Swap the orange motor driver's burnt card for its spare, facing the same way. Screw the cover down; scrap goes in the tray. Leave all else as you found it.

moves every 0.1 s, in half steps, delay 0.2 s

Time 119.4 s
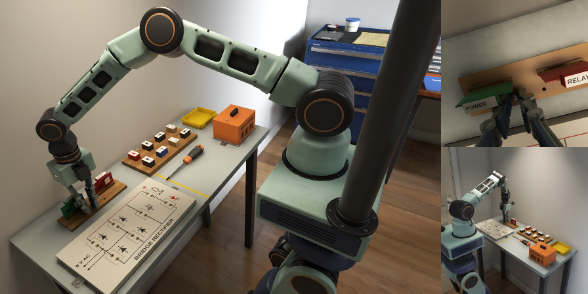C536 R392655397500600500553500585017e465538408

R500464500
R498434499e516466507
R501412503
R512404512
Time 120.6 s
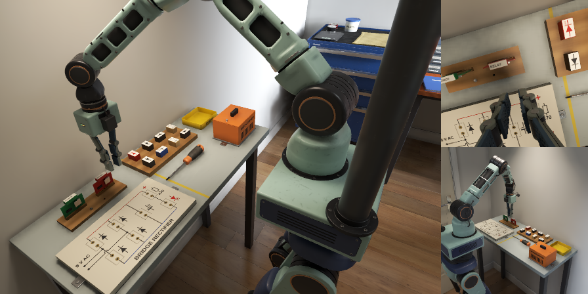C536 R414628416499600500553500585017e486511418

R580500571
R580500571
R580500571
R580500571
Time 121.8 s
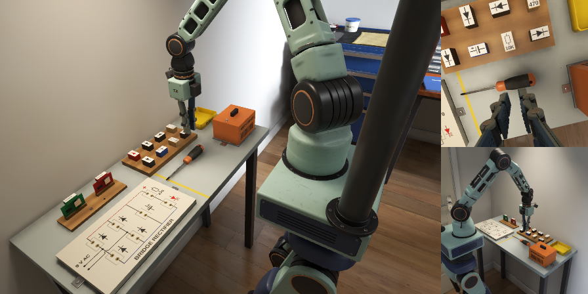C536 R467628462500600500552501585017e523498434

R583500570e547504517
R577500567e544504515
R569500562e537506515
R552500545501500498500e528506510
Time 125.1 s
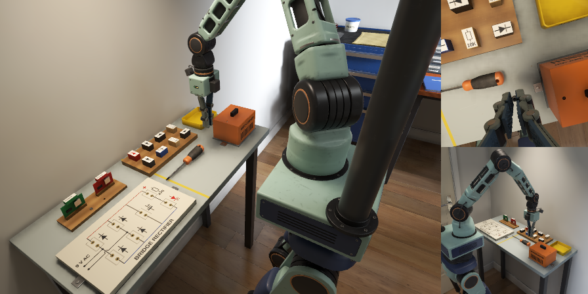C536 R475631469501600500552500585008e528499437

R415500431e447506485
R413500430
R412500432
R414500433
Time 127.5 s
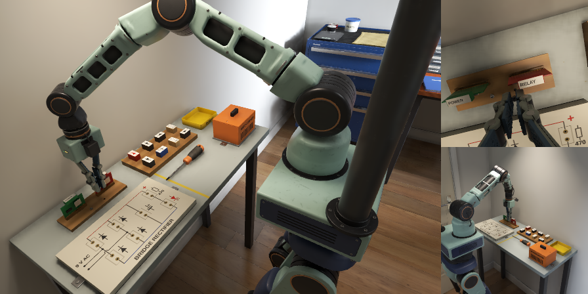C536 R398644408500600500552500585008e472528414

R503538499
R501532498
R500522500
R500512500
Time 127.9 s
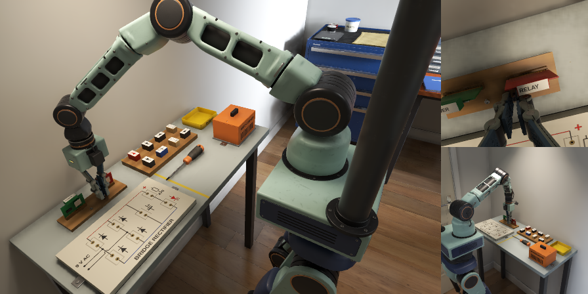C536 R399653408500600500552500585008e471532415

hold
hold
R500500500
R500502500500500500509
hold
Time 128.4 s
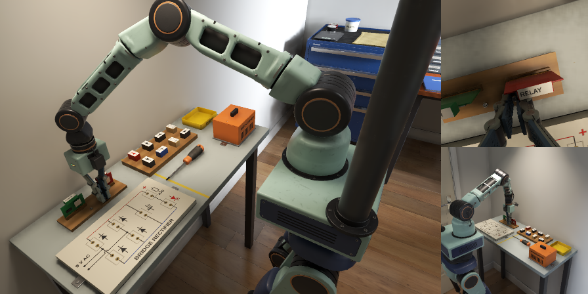C536 R399655408500600500552500585008e470534415

R500502500
hold
R500500500
R502486501500498500500
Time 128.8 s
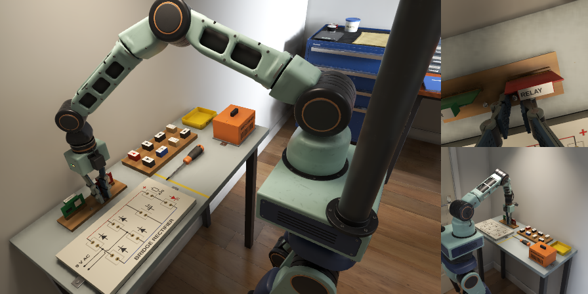C536 R399655408500600500552500585017e470534415

R502464501501496498500
R500434500505490498500
R500414500509482495500
R500402500510476492500
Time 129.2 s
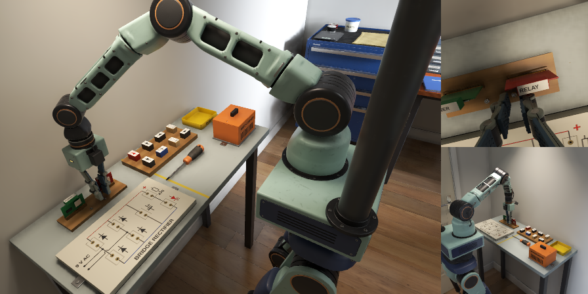C536 R399650408501600501550499587017e471532415

R502398501511476490500e513466482
R502394501511476490500e513468482
R505394502512474488500e512468479
R517398512510474487500
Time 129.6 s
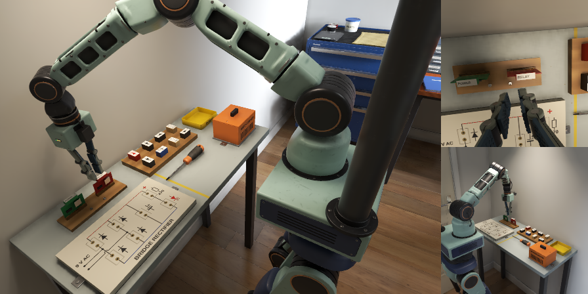C536 R399628408505599509534490593017e474522411

R530408527510474487510
R554432546510476487500
R570458558508476486525
R578480566508476486500
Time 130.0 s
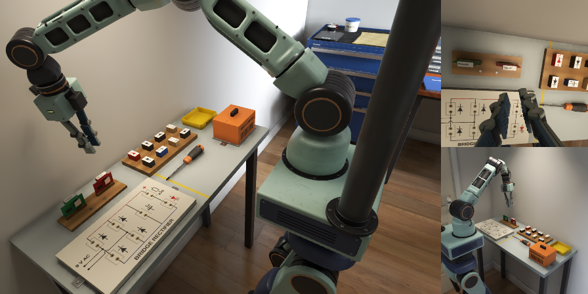C536 R406606414511597520512479597027e481511408

R581492569509476484500
R583498568509476484500
R583500568509476484500e546472519
R583500570507478484500
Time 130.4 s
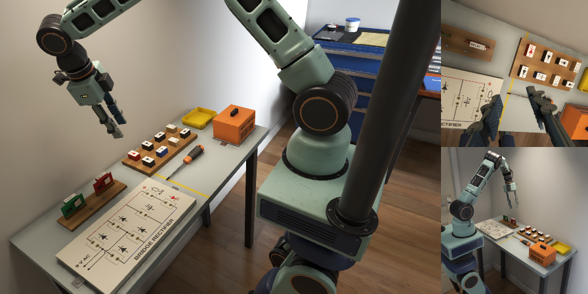C536 R423603428517594528491473596044e492502412

R581500569507478484500
R582500567508478482500
R583500568506478481500
R583500570506478481500
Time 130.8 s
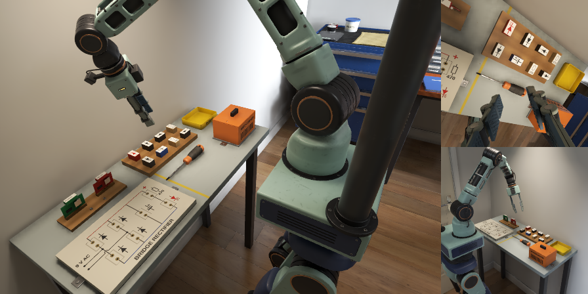C536 R439603442521591536474470592044e500498414

R581498569506478481500
R582498567506478481500
R583500568506478481500
R583500570505480478500e533488508
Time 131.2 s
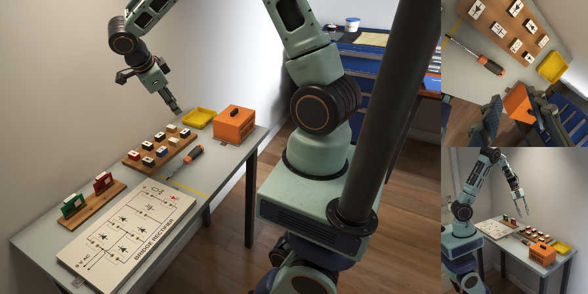C536 R459603458527585545452472583044e510492414

R581498569505480478500e531492509
R581498569505480478500e528492506
R583498568505480478500
R583500568505480478500
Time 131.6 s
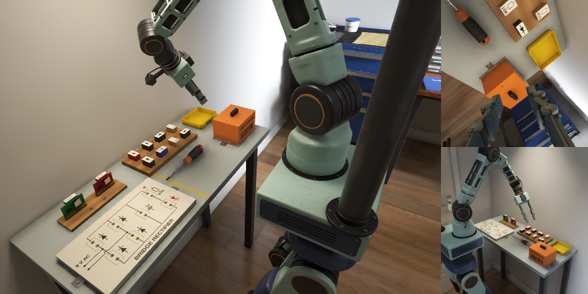C536 R477603473532579552436478573044e517490416

R582508567504482477500
R576526565504482477500
R569548557504482477500
R548568539504484477500
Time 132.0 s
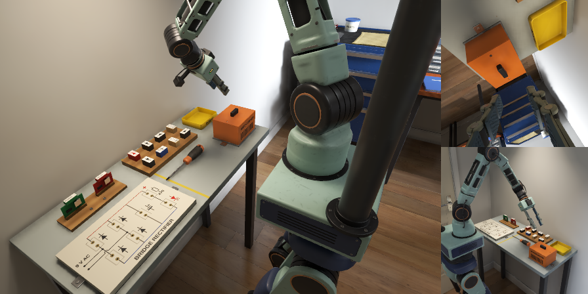C536 R495605488536572559423488563044e521490418

R525578522503486479500
R509566509503488484500e463544547
R502544501501492492500
R501522498502496496500
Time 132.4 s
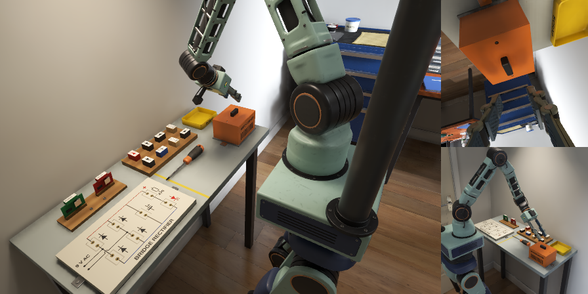C536 R502620494540565564416499554044e514498429

hold
hold
hold
R501512503
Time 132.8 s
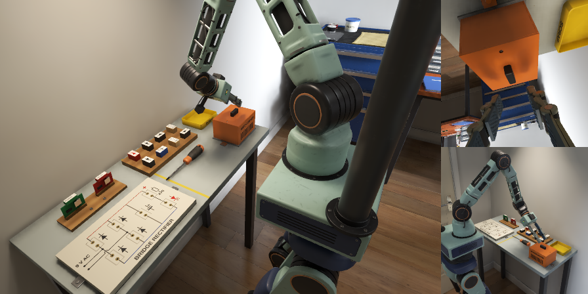C536 R502623494540564566415500552044e512500431

R504526506
R507540510
R507546510
R507540508
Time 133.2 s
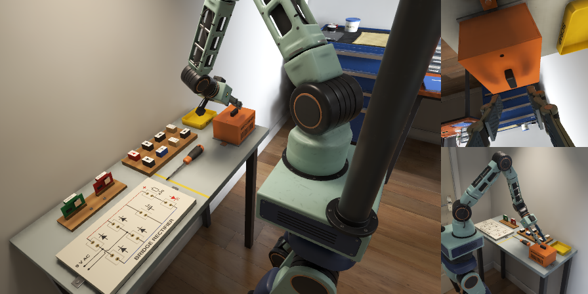C536 R503628495540564566415500552044e510504434

R504528506
R501514503
hold
hold
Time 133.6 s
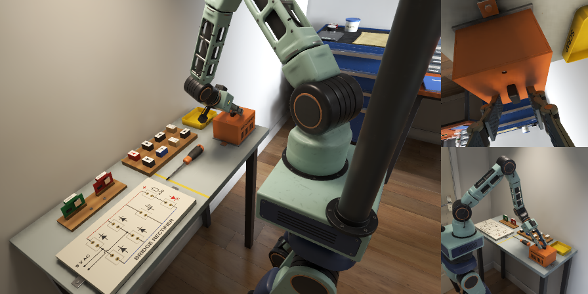C536 R504634496540564566415500552044e507508437

R500500500500500500460
R500500500500500500460
R500500500500500500460
R500500500499500502463
hold
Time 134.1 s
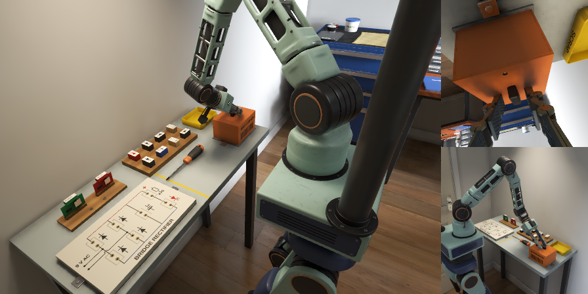C536 R504634496540564566415500552025e507508437

hold
hold
hold
R500484500
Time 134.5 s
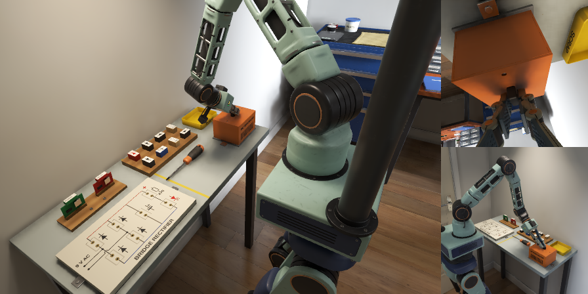C536 R504634496540564566415500552014e508508437

R500466500
R500440500
R499422497
R496412489e538448454
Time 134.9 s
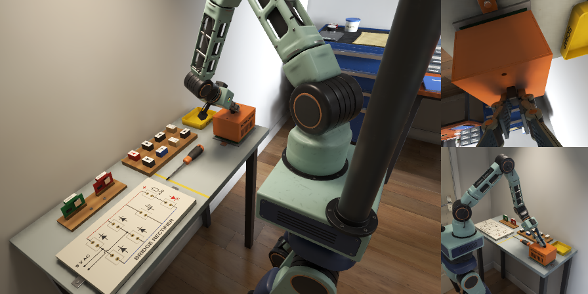C536 R504627497540565565415500552014e511503434

R489416475501500498500
R479448444
R467484413
R464500400
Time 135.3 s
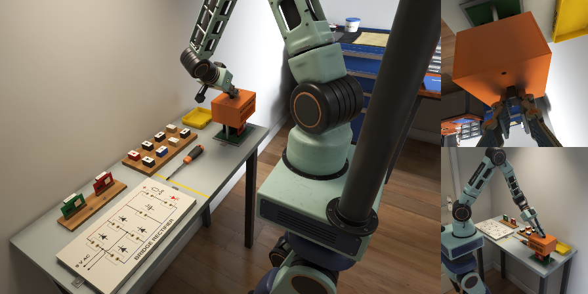C536 R501611490540565565415500552014e517493423

R465502401
R465502401
R464504400
R465518403e464514488
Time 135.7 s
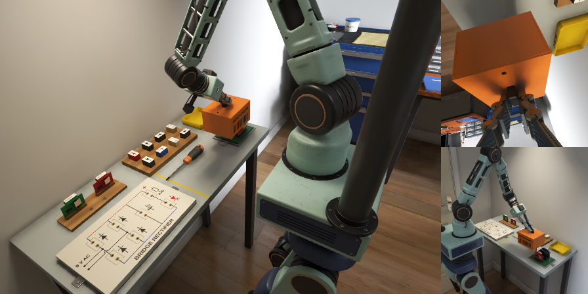C536 R494611469540564566414500552014e512492416

R468536411e452526500
R477564435
R487584461
R494586484
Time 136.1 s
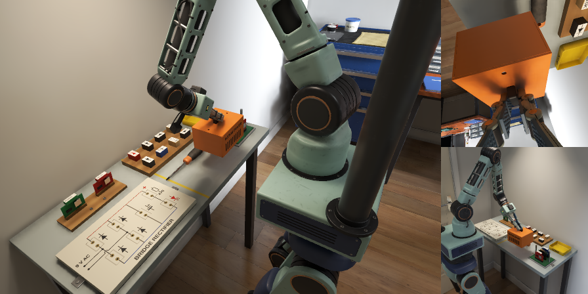C536 R487619451540564566415500552014e501497415

R498572495
R501548498
R501528498
R500512500
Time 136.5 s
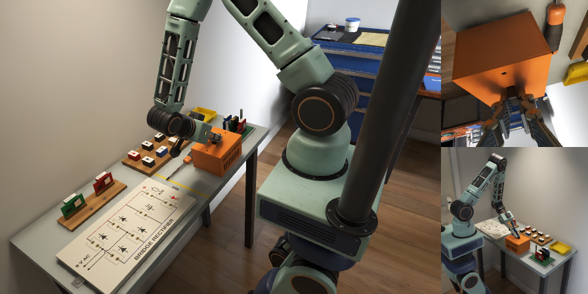C536 R487633449540564566415500552014e491507418

hold
hold
R500504500500500500522
hold
hold
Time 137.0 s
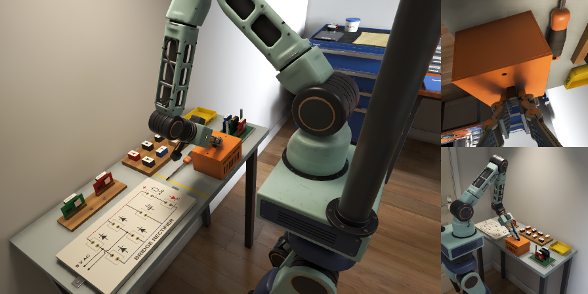C536 R487635449540564566415500552014e489510419

hold
hold
R500504500
R498496499
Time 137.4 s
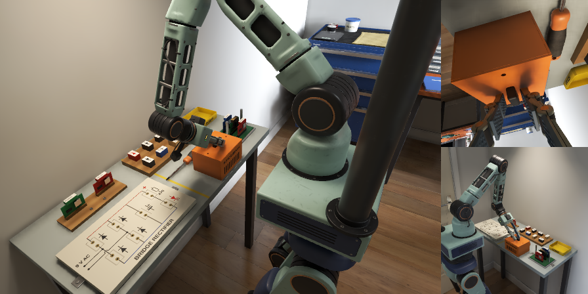C536 R487635449540564566415500552034e488510419

R497482497
R501464503495500502500
R506452516489500506500
R513458539482500512500
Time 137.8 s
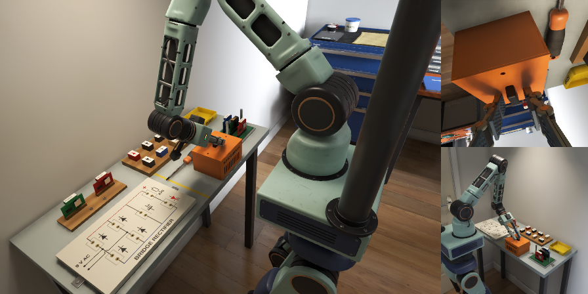C536 R486633448540564565415500552036e492506418

R521476560476500515500e599446518
R527492571472500518487e597458524
R527498576470500517500e589468520
R528500574472500518500e581480521
